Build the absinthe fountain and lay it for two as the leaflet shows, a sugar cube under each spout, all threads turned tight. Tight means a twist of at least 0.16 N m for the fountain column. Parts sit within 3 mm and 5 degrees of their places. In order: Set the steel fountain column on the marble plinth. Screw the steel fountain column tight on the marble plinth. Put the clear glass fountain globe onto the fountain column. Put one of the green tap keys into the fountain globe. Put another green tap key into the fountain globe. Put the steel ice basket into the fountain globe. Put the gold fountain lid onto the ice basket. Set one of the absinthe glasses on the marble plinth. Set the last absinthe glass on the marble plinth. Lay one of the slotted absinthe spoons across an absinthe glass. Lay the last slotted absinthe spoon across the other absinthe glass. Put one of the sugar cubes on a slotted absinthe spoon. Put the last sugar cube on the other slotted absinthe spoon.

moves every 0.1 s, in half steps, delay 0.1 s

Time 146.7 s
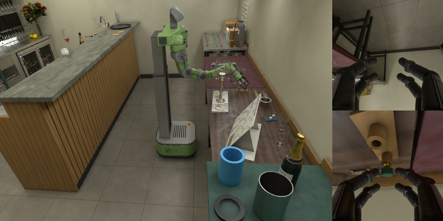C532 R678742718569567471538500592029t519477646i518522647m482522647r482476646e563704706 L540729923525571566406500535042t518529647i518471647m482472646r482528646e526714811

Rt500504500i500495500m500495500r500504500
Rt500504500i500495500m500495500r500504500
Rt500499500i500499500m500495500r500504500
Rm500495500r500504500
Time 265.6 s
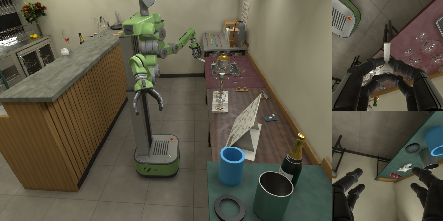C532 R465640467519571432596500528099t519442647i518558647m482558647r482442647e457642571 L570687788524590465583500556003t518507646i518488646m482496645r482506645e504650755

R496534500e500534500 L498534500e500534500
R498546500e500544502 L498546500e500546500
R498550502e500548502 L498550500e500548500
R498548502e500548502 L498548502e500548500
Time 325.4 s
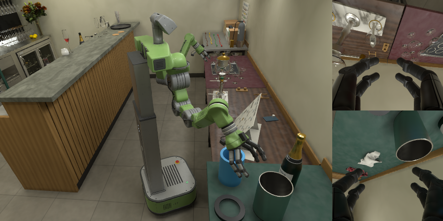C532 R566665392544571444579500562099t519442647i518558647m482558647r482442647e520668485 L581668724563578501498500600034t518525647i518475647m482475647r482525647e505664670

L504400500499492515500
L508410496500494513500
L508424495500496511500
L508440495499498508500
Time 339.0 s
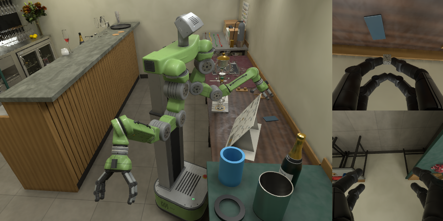C532 R437666364489571430599500484099t519442647i518558647m482558647r482442647e474668461 L680713605561579494508501600011t518512647i518485646m482494646r482506646e572692595

B497490508
B495479518
B493468527
B491459534
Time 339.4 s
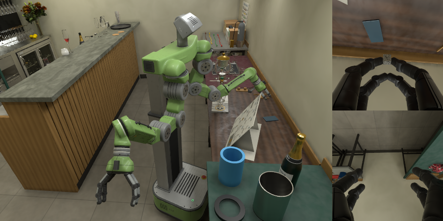C532 R441664359491570429599500488099t519442647i518558647m482558647r482442647e474668458 L675714608561579496504501600011t518512647i518485646m482494646r482506646e568692594

B489452540
B488446546
B488442550
B488441551
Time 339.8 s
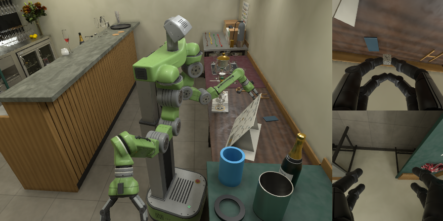C532 R451665335500571429600500500099t519442647i518558647m482558647r482442647e472668439 L652713611561579504492501600011t518512647i518485646m482494646r482506646e550692585

B488441550
B488444547
L500502502500500502500 B489449544
B490456538
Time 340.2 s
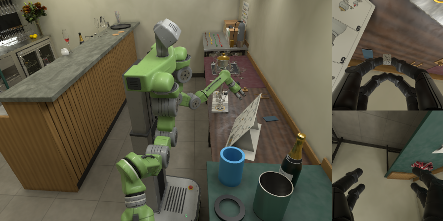C532 R468666309511571430599500515099t519442647i518558647m482558647r482442647e474668416 L626713612560579513477501597011t518512647i518485646m482494646r482506646e528692572

L503502506 B492464531
B494474522
B496484514
hold
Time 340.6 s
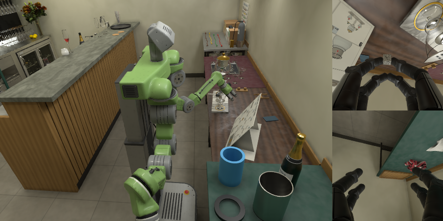C532 R479666296516571431597500523099t519442647i518558647m482558647r482442647e477668401 L611713611558579518469500595011t518512647i518485646m482494646r482506646e516692562

hold
hold
hold
hold
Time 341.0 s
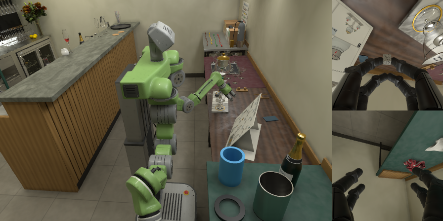C532 R480665297517571431597500524099t519442647i518558647m482558647r482442647e477668400 L611714612558580518469501595011t518512647i518485646m482494646r482506646e515692561

hold
hold
hold
hold
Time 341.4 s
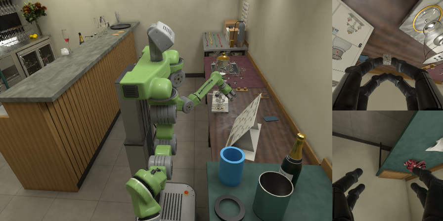C532 R480666295517571431597500524099t519442647i518558647m482558647r482442647e477668400 L611713611558579519469500595011t518512647i518485646m482494646r482506646e515692561

L487498511500486500500
L473494516500470500500
L465490522500458500500
L462490527498452500500
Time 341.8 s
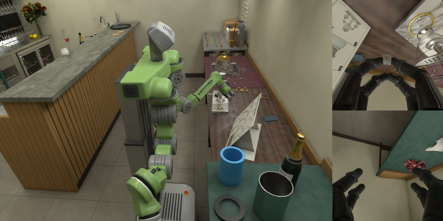C532 R480665296517571431597500524099t519442647i518558647m482558647r482442647e477668400 L607713614554580527456500590011t518512647i518485646m482494646r482506646e513692559

L462492533498448500500
L464496537500446500500
L471496538500450500500
L476498536500454500500
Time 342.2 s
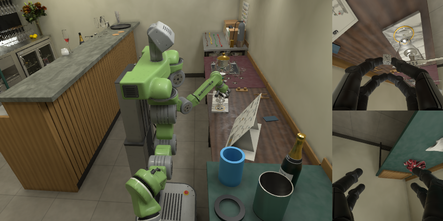C532 R480666296517571431597500524099t519442647i518558647m482558647r482442647e477668400 L599711621541580545425501566011t518512647i518485646m482494646r482506646e512692558

L480498533500458500500
L482498529500462500500
L486500527500468502500
L490500525500474502500
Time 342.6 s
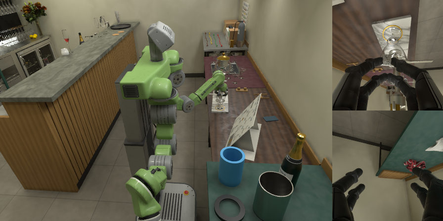C532 R480666296517571431597500524099t519442647i518558647m482558647r482442647e477668400 L595710628526580555409501541011t518512647i518485646m482494646r482506646e515690559

L491500521500480500500
L491502517500484500500
L495502512500488500500
L497500508500492500500
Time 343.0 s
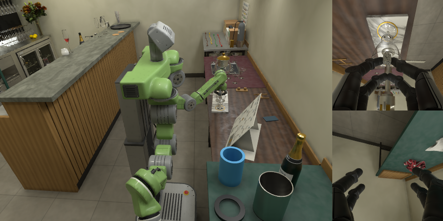C532 R480665296517571431597500524099t519442647i518558647m482558647r482442647e477668400 L593711632517580558404501528011t518512647i518485646m482494646r482506646e519689561

L496498506500494500500
hold
hold
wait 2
L503502512
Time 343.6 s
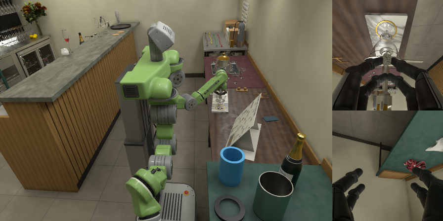C532 R480665296517571431597500524099t519442647i518558647m482558647r482442647e477668400 L592711633515580558403501524011t518512647i518485646m482494646r482506646e520688562

L505504520
L508506524
L507506522
L507504522500502500500
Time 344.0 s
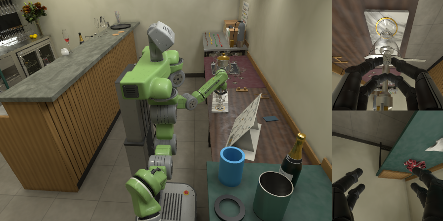C532 R480666296517571431597500524099t519442647i518558647m482558647r482442647e477668400 L594711636515580558403501524011t518512647i518485646m482494646r482506646e522688563

L507504522
L507504522
L507504520
L503504512
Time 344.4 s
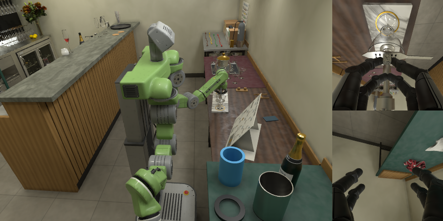C532 R480665296517571431597500524099t519442647i518558647m482558647r482442647e477668400 L596712640515580558403500525011t518512647i518485646m482494646r482506646e524687566

L500504504
L498502502500502498500
L498502500
L498502500500500500500i500515495
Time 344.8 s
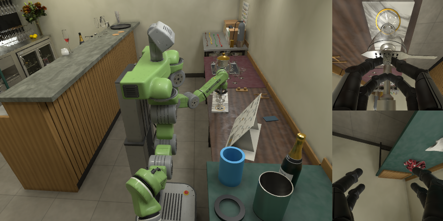C532 R480665296517571431597500524099t519442647i518558647m482558647r482442647e477668400 L596713641516580558403501526011t518512647i518485646m482494646r482506646e524687566

hold
hold
Lt500493497i500511495m500508496r500492496
Lt500498499i500504499m500503499r500497499
Lt500501500i500499500m500499500r500501500
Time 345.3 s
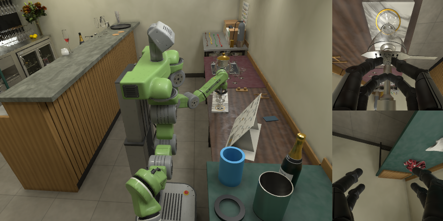C532 R480666296517571431597500524099t519442647i518558647m482558647r482442647e477668400 L596714641516580558403501526011t518512647i518485647m482494646r482506646e524688566

Lt500501500i500499500m500499500r500501500
Lt500502500i500498500m500498500r500502500
Lt500502500i500498500m500498500r500502500
Lt500505500i500494500m500493500r500507500
Lt500510500i500490500m500485501r500515501
Lt500510500i500490500m500485501r500515501
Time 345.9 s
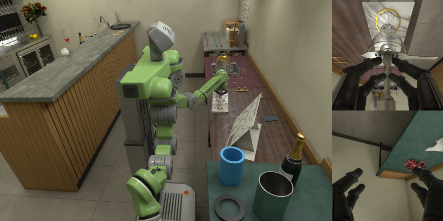C532 R480665296517571431597500524099t519442647i518558647m482558647r482442647e477668400 L596714641516580558403501526021t518517647i518480647m482489646r482511646e524688566

Li500494499r500511500
Lt500502500i500499500m500495500
Li500502500
Lr500501500
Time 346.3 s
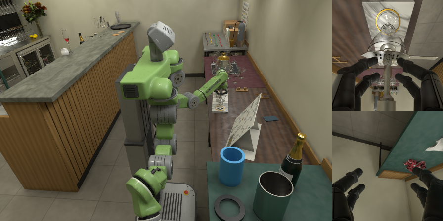C532 R480665296517571431597500524099t519442647i518558647m482558647r482442647e477668400 L596714641516580558403501526036t518526647i518473647m482476647r482524646e524688566

hold
hold
L493490478
L487480455t500502500i500498500m500497500r500503500
L486466437t500508500i500492500m500491500r500508500
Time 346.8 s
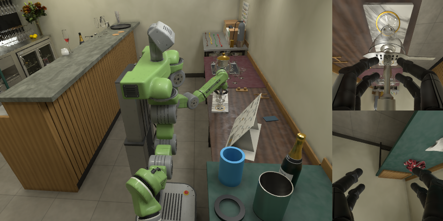C532 R480665296517571431597500524099t519442647i518558647m482558647r482442647e477668400 L596712638516580558403501526035t518526647i518475647m482475647r482525646e524688565

L487454429498500500500t500513500i500487500m500486500r500514500
L493440426t500516500i500483500m500483500r500517500
L497432430498498500500t500513500i500486500m500486500r500514500
Re500498500 L494426436496498502500e515480489
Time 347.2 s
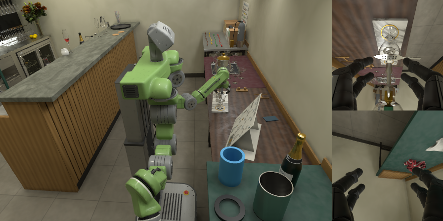C532 R480666296517571431597500524099t519442647i518558647m482558647r482442647e477668400 L594702623517580558403501526064t518541647i518460647m482460647r482540647e520686559

Re500496500 L486422445494498502500e524488494
L466424466494496502500
L441436492494496502500
L427472521
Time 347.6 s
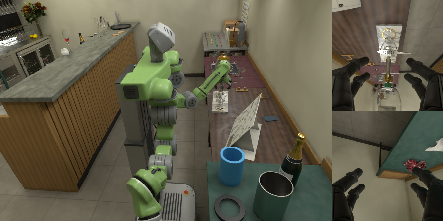C532 R480666296517571431597500524099t519442647i518558647m482558647r482442647e477667400 L589686613515582556403501524075t518546647i518455647m482455647r482545647e522682558

L427512541
L443546546502500500500
L463564543504502500500
L480562535506502500500
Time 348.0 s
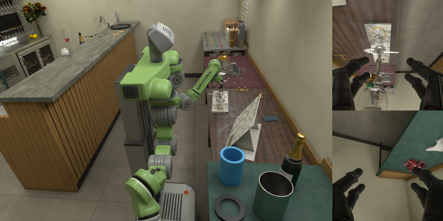C532 R480666296517571431597500524099t519442647i518558647m482558647r482442647e477667400 L576690620515582556403501524075t518546647i518455647m482454647r482545647e513684557

L490550527506502500500
L493530515
hold
L498500502
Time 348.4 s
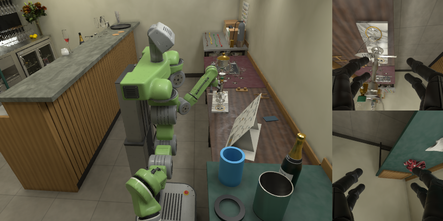C532 R480665296517571431597500524099t519442647i518558647m482558647r482442647e477667400 L574699624516580558403501525075t518546647i518455647m482454647r482545647e509691556

hold
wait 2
L500502502
hold
hold
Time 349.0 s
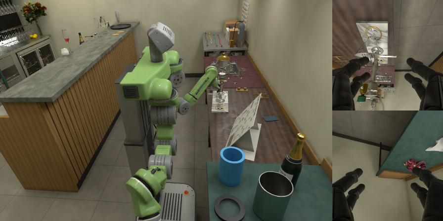C532 R480666296517571431597500524099t519442647i518558647m482558647r482442647e477667400 L574699624516580558403501525075t518546647i518455647m482454647r482545647e509691556

L500500504
hold
hold
hold
hold
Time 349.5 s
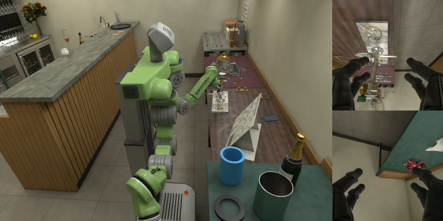C532 R480666296517571431597500524099t519442647i518558647m482558647r482442647e477667400 L574699625516580558403501525075t518546647i518455647m482454647r482545647e509691556

hold
hold
hold
hold
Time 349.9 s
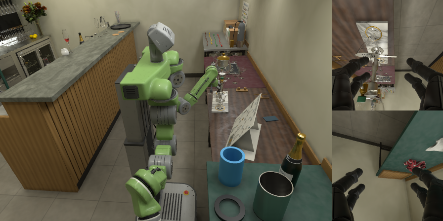C532 R480666296517571431597500524099t519442647i518558647m482558647r482442647e477667400 L574699625516580558403501525075t518546647i518455647m482454647r482545647e509691556

hold
hold
hold
hold
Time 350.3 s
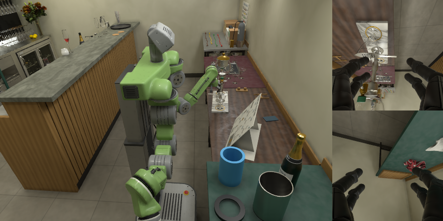C532 R480666296517571431597500524099t519442647i518558647m482558647r482442647e477667400 L574699625516580558403501525075t518546647i518455647m482454647r482545647e509691556

done
